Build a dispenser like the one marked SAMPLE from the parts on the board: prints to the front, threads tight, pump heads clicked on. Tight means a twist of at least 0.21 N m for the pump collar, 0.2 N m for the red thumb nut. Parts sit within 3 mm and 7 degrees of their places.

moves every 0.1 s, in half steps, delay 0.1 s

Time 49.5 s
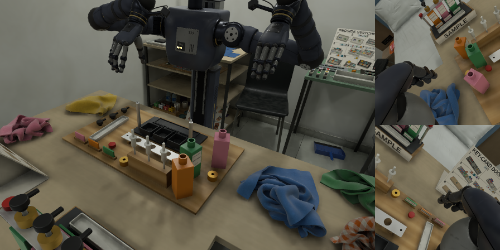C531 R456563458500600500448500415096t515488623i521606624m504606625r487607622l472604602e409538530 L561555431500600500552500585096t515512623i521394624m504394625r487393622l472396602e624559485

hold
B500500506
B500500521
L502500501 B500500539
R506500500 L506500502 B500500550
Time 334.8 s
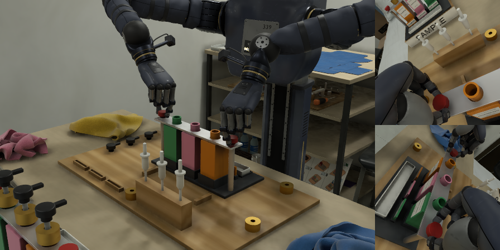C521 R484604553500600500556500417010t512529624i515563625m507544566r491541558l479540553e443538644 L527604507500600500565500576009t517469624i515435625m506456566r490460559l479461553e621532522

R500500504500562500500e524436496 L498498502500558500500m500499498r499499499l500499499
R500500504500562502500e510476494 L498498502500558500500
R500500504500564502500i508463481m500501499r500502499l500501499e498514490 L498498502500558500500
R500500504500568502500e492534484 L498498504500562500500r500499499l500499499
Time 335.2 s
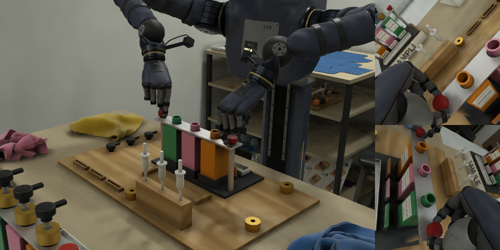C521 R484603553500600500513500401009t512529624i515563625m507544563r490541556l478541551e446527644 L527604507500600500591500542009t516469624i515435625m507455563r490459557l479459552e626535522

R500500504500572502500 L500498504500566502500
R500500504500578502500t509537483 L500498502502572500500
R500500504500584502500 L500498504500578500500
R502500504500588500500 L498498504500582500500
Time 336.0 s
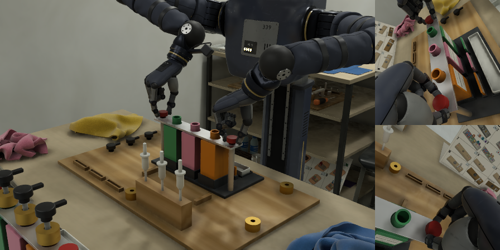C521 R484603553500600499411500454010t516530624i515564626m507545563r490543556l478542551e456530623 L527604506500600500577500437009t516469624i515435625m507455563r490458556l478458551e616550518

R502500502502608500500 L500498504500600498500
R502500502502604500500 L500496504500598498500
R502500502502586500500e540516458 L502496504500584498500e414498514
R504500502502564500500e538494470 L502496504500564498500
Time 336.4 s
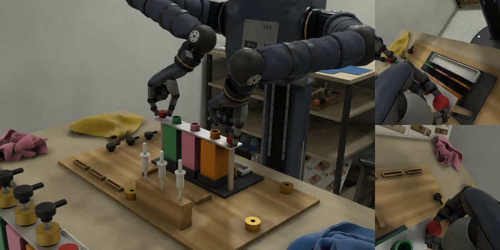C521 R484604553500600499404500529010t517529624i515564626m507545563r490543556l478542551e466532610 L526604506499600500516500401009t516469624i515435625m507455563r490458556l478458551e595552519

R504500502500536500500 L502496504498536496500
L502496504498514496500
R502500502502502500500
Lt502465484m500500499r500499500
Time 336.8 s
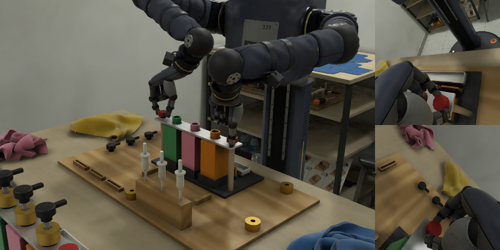C521 R484604553500600499418500557010t517530624i515564626m507545563r490543556l478542551e471532606 L526604507499600500487500401009t517470624i515435625m507455563r490458556l478458551e586551521

Rt503537483i508462479
Rt502529489i506470487 Lt501473489i505527489
R502500502500496500500t501510497i502489497 L504496504500496498500t500490497i502510497m500500501
R502500502500490500500t500499500i500501500 L504496504500490498500t500501500i500499500m500500501r500501500
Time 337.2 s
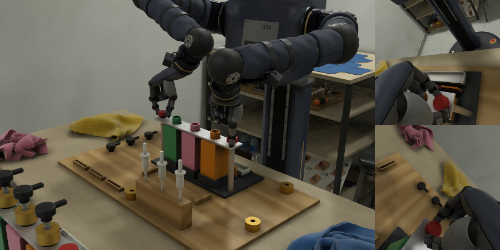C521 R484604553500600500418499557010t517529624i515564626m507545563r490543556l478542551e471532606 L526604507499600500487500401010t517470624i515435625m507455562r490457556l478458551e586551521

R502500502498474500500t500498500i500502500 L504496502498476498500t500501500i500498500
R502500502498456500500t500497500i500502500 L502498502498458498500t501502500i500496500
R500498500500430500500t500496500i500503500e480474530 L502498500500432498500t501502499i500496500e568498484
R500498500500408500500t499495500i500505500m500499505r500498504l500498504 L502500500500412500500t500505500i500496500m500501505r500500503l500502504
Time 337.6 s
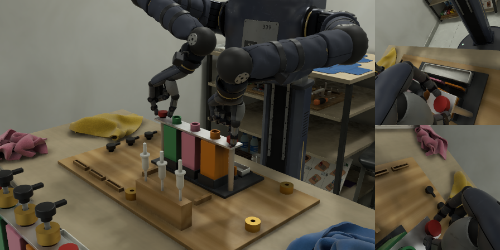C521 R484604553500600500406500535015t518526624i515568626m507545563r490543556l478542551e469530608 L526604507500600500510500400016t516474624i515432625m507455563r490458556l478458551e591552519

R500498502500396500500t498497500i500504499m500498507l500499503 L504500500500402500500t499504500i500499500m500500506r500501504l500501503e604494490
R502498502500394500500i500502499m500498507r500498507l501498505 L504500502500400500500t499502500m500500506r500501507l501502506
R500498502500394500500i500499500m500500506l501499503e448488572 L502500502500400500500t499500500m500500506e598480504
R498500502500396500500t499500500i500499500m500501504r500500504 L500500500500400500500i500499500m500501504r500500504l500500503
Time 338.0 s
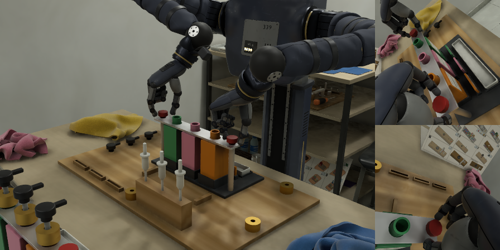C521 R484603553500600500408500461019t516523624i515572625m507542570r490540562l478540555e461526619 L527604507501600500572500431020t516478624i515430625m507456570r490459562l479461556e611550518

R498500500498400500500m500500502r500500502l500500502e448506580 L500500500500404500500m500500503l500500502
R500500500498406500500m499501502r500500502 L500500500498410502500r500500502l500500502e554454516
R500498502500414500500r500500502l500500502 L502500502498418502500
R498498500500422498500 L502498502500428502500i500501500e514446514
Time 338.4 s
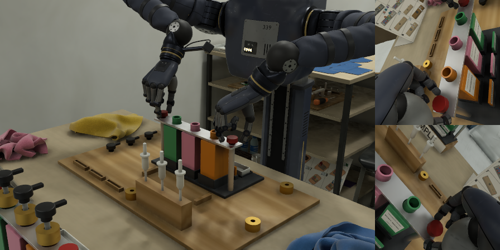C521 R484604553499600500457500410019t515523624i515571625m506543574r490540565l478539558e451526635 L527604507500600500600500492020t515478624i515429625m507456574r490459565l478461559e625543520

R496500500500428498500l501500502e484502540 L500500500500432500500
R496502500500432498500 L500500500500436500500e496480504
R498500498500436498500 L500500500500438500500e498514496
R500498496500436498500e480540516 L500502498500438500500e494532490
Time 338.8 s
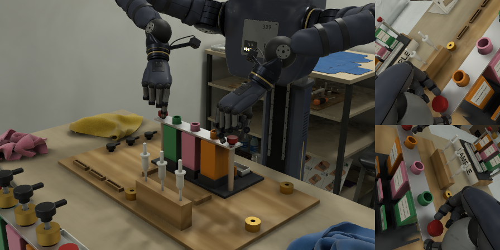C521 R484604554499600500509501400020t515523624i515571625m506544574r490540566l479539560e446527643 L527604507500600500592500539020t515478624i515429625m507456574r490459566l478461559e627534522

R498498498498434500500e476566512 L500500498500438500500e482528490
R496502502500432500500 L498500500500436500500
R498502502500432500500 L498500502500436500500
R500500500500426500500 L500500500500432500500
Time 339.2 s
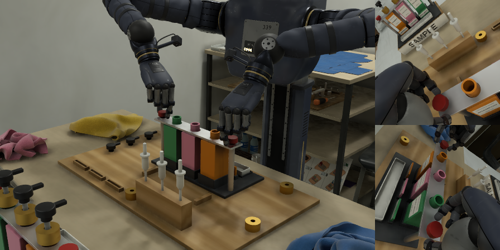C521 R484603553500600500554501416020t515523624i515571625m506544574r490540566l479539560e442538645 L527604507500600500565500576020t515478624i515429625m507456574r490459566l478461559e624539520

R500500500500414500500 L500500500500420498500e428484496
R500500498500402500500 L500500500500408498500
R500502498500396500500e530532422 L498500500500402498500e404486504
R500502500500394500500 L498502502500402498500e404486510
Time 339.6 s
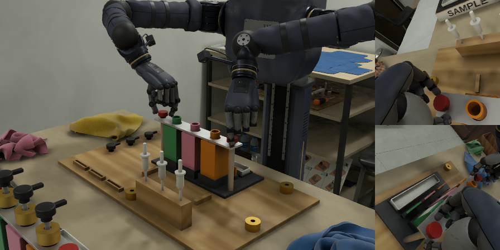C521 R484603553499600500590501456020t515523624i515571625m506544574r490540566l479539560e443550637 L527604507499600500518500598020t515478624i515429625m507456574r490459566l478461559e610537519

R500500500500392500500 L500500502500400498500
R502500500500398502500e558504414 L502500502500406498500e418500514
R502500500500416502500 L500500502500422498500e434496516
R500498500502440504500 L500500500500442498500e452488516
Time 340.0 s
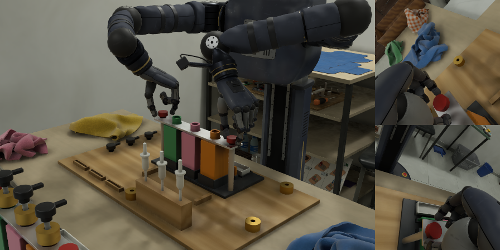C521 R484603553501600499592499538020t515523624i515571625m506544574r490540566l479539560e453553619 L527604507500600500444500583020t515478624i515429625m507456574r490459566l478461559e592536522

R498500500502470504500 L500498502500470500500
L500498502500490500500
hold
hold
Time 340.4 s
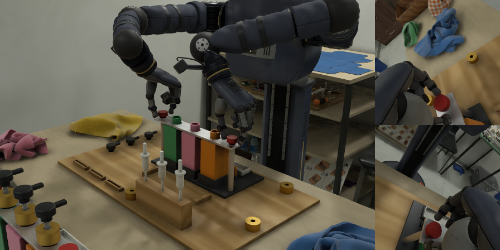C521 R484604553500600500583500556020t515523624i515571625m506544574r490540566l479539560e458553613 L527604507500600499429500570020t515478624i515429625m507456574r490459566l478461559e586535524

R500498500500502500500t500505500i500496500 L500500500502502500500t500496500i500504500
R500498500500504500500 L500500500502504500500
Rt500505500i500496500 L500500500500506500500t500496500i500504500
R502500502500504500500t500499500i500495500 L500500500500506500500t500497500i500504500
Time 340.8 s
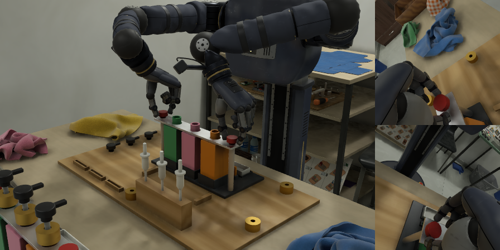C521 R484603553500600500584500554015t515526624i515569625m506544574r490540566l479539560e458552613 L527604507500600500429500571016t515475624i515432625m507456574r490459566l478461559e586535524

R502500502500506500500t500499500 L500500500500504500500t500497500i500499500
R500500500500508500500i500495500 L500500500500508500500t500497500
R498500500500522500500i500495500 L500500500500522500500t500494498i501508498
R500500500498542500500t500503500i500499500 L500500500500542500500t501480494i503523493m500500498r500500498l501500498
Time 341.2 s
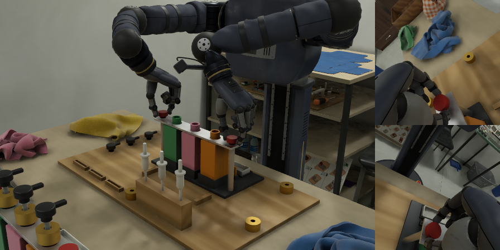C521 R484603553500600500587500550014t515525625i515564626m506544574r490540566l479539560e457553614 L527604507500600500434500575013t516472624i515432625m507456574r490459566l478461559e587535523

R500500500498570500500t501517496i502485495m500500498r500500498l500500498e456496558 L500500500500566502500t503469487i505533486m500500497r500500497e550484492
R498500500500592500500t503530489i505472487m500500497r500500497 L500498500500586502500t503468487i506532486m500500497l501500497
R498500502500602500500t505538483i507464481m500500497r500500497l500500497e448490590 L500498500500596500500t504467486i506532486m500500497r500500497
R500500502498604500500m500500497r500500497 L500500500500598500500t503471488i504529488m500500497r500500497l501500498e590500492
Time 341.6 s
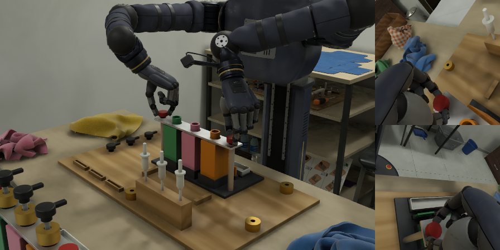C521 R484604553499600500600501497010t513528624i516562625m506544572r490540564l479539558e450552625 L527604507500600500481500598010t516470624i515435625m507456571r490459563l479461557e596532522

R500500502498604500500t507538483i507463480m500500497r500500497l501501497 L500498502500598502500m500500497r500500497l500500498
R500500502498600498500t508537483m500500497r500500497e478454570 L500498502500594502500t503470487i505530487m500500497r500500497l500500498e590514498
R500500502498590498500t510537483i507464481m500500497r500500497l500501498e492434550 L498500502500584502500t504469486i504533485m500500497l500500498
R500500502498578500500m500500497r500500497l500500498 L498498502500574500500t505466484i504536482m500500497r500499497l500499498
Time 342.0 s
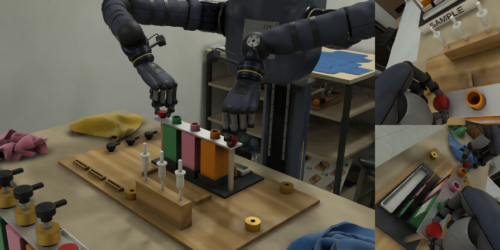C521 R484604553499600500572501430010t511529624i516562625m506544568r490540560l479540555e442546641 L527604507500600500548500588009t515470624i518435625m507456567r490460559l479461554e615534521

R500500502500570500500 L500498502502568500500t505471488i504530487m500500497l500499498
R500500504500566500500t510537483m500500497r500501498l500501498e520428504 L500498502502562502500t503479493i503523492m500500497r500499498l500499498e536510504
R500500504500564500500e518446498 L500498502500558502500t502483495i503519494m500499498r499499498
R500500506500562500500t510537483m500500497e512472492 L500498502500558500500t501485495i503517495l500499499
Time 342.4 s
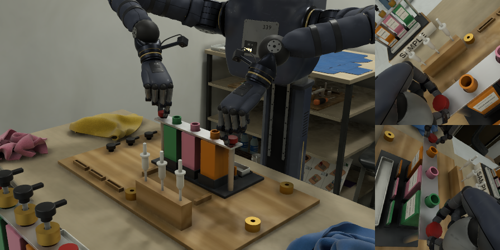C521 R484604553500600500529500404010t512529624i515563625m506544565r490541557l479541552e444532645 L527604507500600500583500555010t516470624i515435625m507456563r490459557l479459552e625536521

R500500506500564500500m500501498r499501499l500501499 L498500502500562500500t501482494i503519494r499499499
R500500504500570502500 L498498504500566500500t501484495i503517495r500499500
R502500504500574502500 L500498504500570502500t502483495i503517495
R502500504500580502500r500501499e528484450 L500500504500574500500t502480493i503519493r500499500
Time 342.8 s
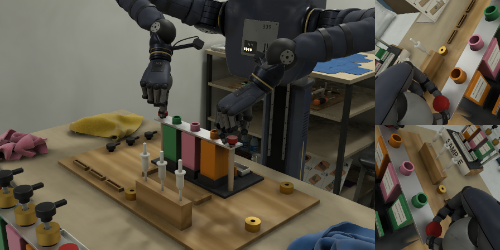C521 R484604553500600500480500402010t514529624i515564626m506545563r490542556l478542551e447527642 L527604507501600500599499512011t516471624i515435625m507455562r490458556l478459551e628540521

R502500504502584502500 L502498504500580500500t502483495i503516495
R504500504502590502500 L502498504500586500500t501483495
R504500504502598500500e552488420 L502498504500592502500t501480493i503520493
R504500504500602500500 L500498504500598500500t501483495i502517495
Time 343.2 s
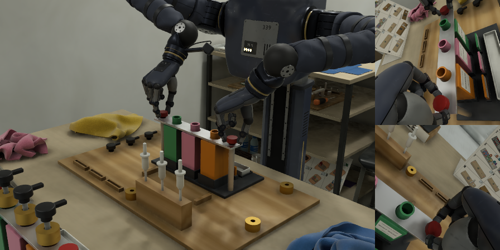C521 R483604553500600499426500433010t515529624i515563625m506545563r490543556l478542551e453525631 L527604506500600500589500455011t516471624i515435625m507455562r490457556l478459551e622548519

R504500502502604502500e560504420 L500498502500600500500t502480493i504520493
R504500502502606502500 L500498502500600500500t502476491i504524491
R504500502502606500500e552520436 L502498502500600500500t503472489i505527489e396502508
R504500502502598500500 L502498502500592500500t504468487i506530487
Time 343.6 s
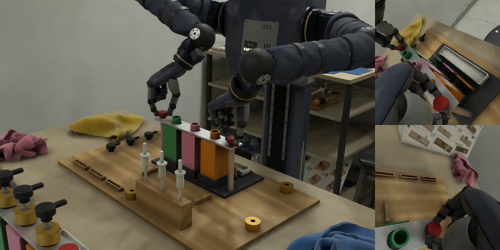C521 R483604553500600499400500503010t516529624i515563625m506545563r490543556l478542551e464525615 L526604507499600501536501407011t516471624i515436625m507455562r490457556l478459551e604553518

R504500502502580500500 L502498502498576498500t504465485i507533484
R504500502502556500500 L502498502498556498500t504463483i507534483
R504500502500528500500t505536484 L502498502498528498500
L502498502498508498500
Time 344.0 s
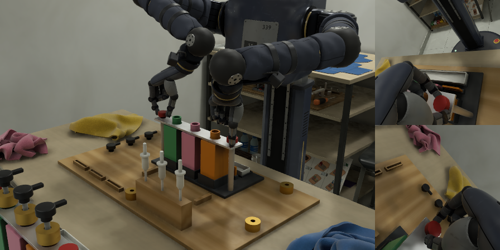C521 R484604553500600500413500549010t517529624i515563625m506545563r490543556l478542551e471530607 L526604507499600501490501401010t516471624i515436625m507455562r490457556l478459551e588553520

hold
hold
R502498502500500500500 L502498502500500500500
Rt503536484
hold
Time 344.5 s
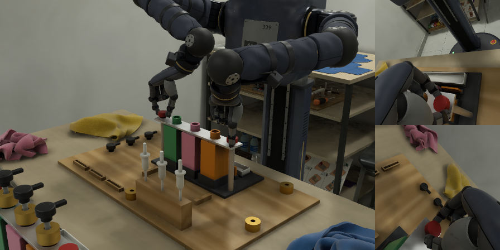C521 R484604553500600500415500553010t517529624i515563625m506545563r490543556l478542551e471531607 L526604507500600501486501401010t517471624i515436625m507455562r490457556l478459551e586553521

Ri508462480
R502500502500498500500t501526490i505472488 Lt501473490i504525490
R502500500500494500500t500508498i501491498 L502498502498494498500t500492498i501508498
R502500500500488500500t500499500i499501500 L502498500496488498500t500501500i500499500
R502500500500474500500t500498500i499502500 L502498500496472498500t500502500i500498500
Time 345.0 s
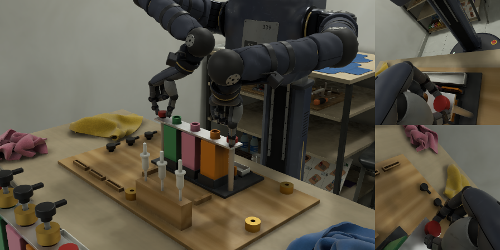C521 R484604553499600500414500551011t517529624i516564626m506545563r490543556l478542551e471531607 L526604507500600502487502401011t516472624i515436625m507455562r490457556l478459551e586553521

R502500500500454500500t500497500i500502500 L502500500498454500500t500502500i500497500
R502500500500428500500t500496500i500503500m500500501r500500501 L504500498500430500500t500504500i500496500m500500501e574500486
R502500500500406500500t499495500i500505499m500500502r500497503l500500503 L504500498500410500500t500504500i500496500m500501505r500501502l501502503
R500498502500396500500t498497500m500498507r500498506l501498505e456474560 L502498500498400500500m500501506r500502506l501502505
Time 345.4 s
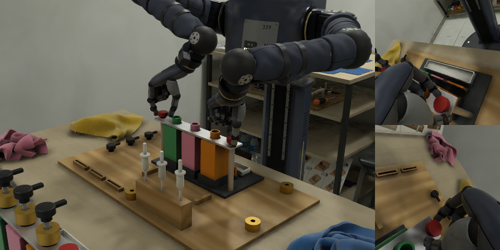C521 R484604553500600500404500528016t517526624i515568626m506545563r490543556l478542551e468528610 L526604507500600500512500401016t516475624i515433625m507455562r490457556l478459551e596554518

R500498504500394500500i500502499m500498508r500499504l501498506 L500500502500398500500t499500500m499500506r500501504l500501504e604490498
R500498502500394500500t499500500m500499508r500500503 L500500500500398500500i500499500m499500506r500503504l500500502
R500500502500396500500i500499500m500500502r500500502l500500502 L500498498500400500500m500501505r500502504l500500502
R498500502500404500500m500500502r500500502l500500502e450510578 L500500500498406502500e570468510
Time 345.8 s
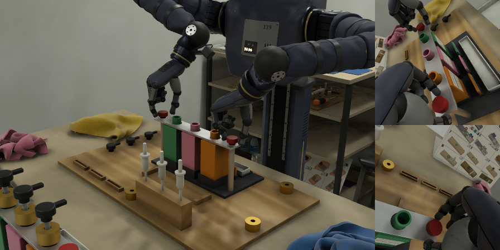C521 R484604553500600500411500454020t515522624i515572625m506543570r490540561l479540557e457525624 L527604507501600500574500433020t515478624i515430625m506456569r490459561l478460555e616552518

R498500500500410500500m500500502r500500502 L500500500498412502500m500500502l500500502e552454514
R498500500498416498500r500500502l500499501 L502498502500420502500r500499501
R498500500498422498500r500500502e476506552 L502498502500426502500r500499501l500500502e518454512
R498502502500426498500r500500502 L500500500500428500500r500499501
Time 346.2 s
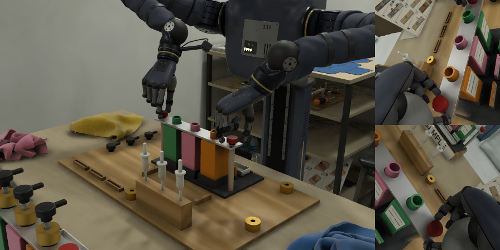C521 R484604553499600500469500405020t515522624i515571625m506543574r490540564l479540559e448527639 L527604507500600500600500501019t515477624i515429625m506457574r490461565l478461558e628544520

R498500500500430498500e490502526 L500500500500432500500r500500501l501500501e496484502
R496498498500434498500e484524518 L500500500500436500500e494516496
R496498496498436500500e476556514 L500500500500438500500e486528492
R498500498500434500500 L498500498500438500500
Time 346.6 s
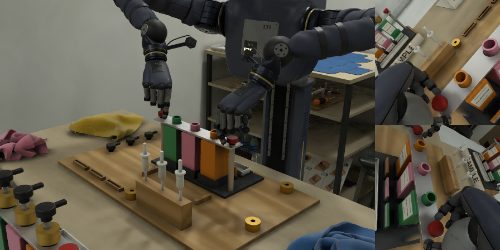C521 R484604554499600500515500401020t515522624i515571625m506543574r490540566l478539559e445529645 L527604507500600500590500543020t515477624i515429625m506457574r490460566l479461559e628541521

R498502502500432500500 L498500500500436500500
R500500502500428500500 L498500500500432498500
R500502500500420500500 L500500500500424498500
R500500498500406500500e514550444 L500500500500412498500e420486496
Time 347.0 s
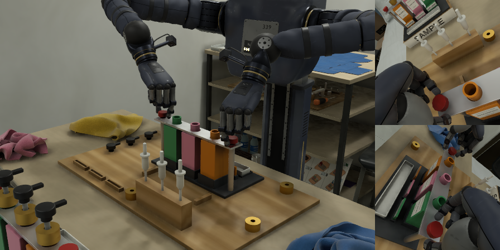C521 R484604553500600500559500419020t515522624i515571625m506543574r490540566l478539559e442543644 L527604507500600501561500579020t515477624i515429625m506457574r490460566l479461559e621542519

R500502500500396500500 L500502500500402498500
R500500500500392500500e538524416 L498502500500400498500e402482506
R500500500500394502500 L500500502500400498500
R502500500500394502500 L500498502500400498500e410494514
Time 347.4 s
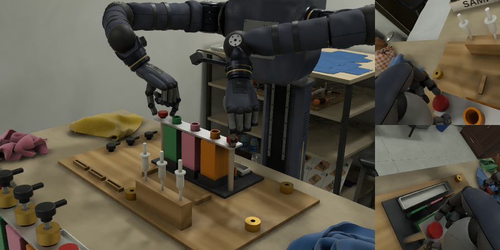C521 R484604553500600500599500486020t515522624i515571625m506543574r490540566l478539559e446552630 L527604507499600501492499600020t515477624i515429625m506457574r490460566l479461559e603540519

R502500500502406502500 L502500502500410498500e420488518
R500500498502424502500 L500502502500428498500e436474522
R498500500502452504500 L500500502500454498500e458476518
R498500502500480504500 L500498502500480500500
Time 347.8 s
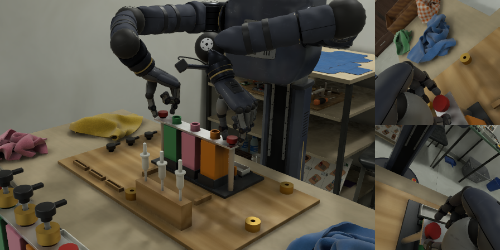C521 R484604553501600500586499551020t515522624i515571625m506543574r490540566l478539559e457553614 L527604507500600500434500575019t515477624i515429625m506457574r490460566l479461559e587537523

hold
hold
Ri500500501 Lt500499500
R500500498500502500500t500504500i500496500 L500500498t500495500i500504500
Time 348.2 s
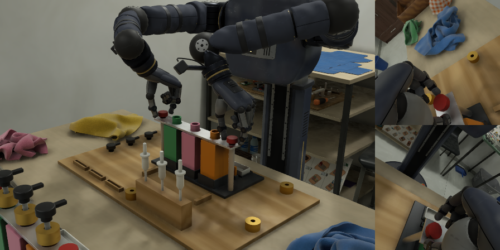C521 R484604553500600500581500558020t515522624i515571625m506543574r490540566l478539559e459553613 L527604507500600500427500568019t515477624i515429625m506457574r490460566l479461559e585535524

R500500498500504500500i500495500 L500498498500504498500t500495500
R500500500500504500500i500494500 Lt500495500i500504500
R500498502500504500500t500503500i500495500 L500498500500504500500t500495500i500504500
R500498500500506500500t499499500i500494500 L500500500500506500500t500501500i500504500
